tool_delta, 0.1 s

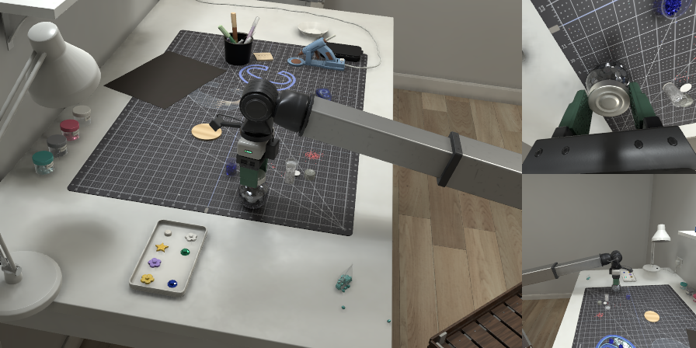R 36 810 1135, 0 100 0, 33 0 94, 52. Camera 896, 4 58 81, 100 -6 0

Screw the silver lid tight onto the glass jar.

R500500505500500500490
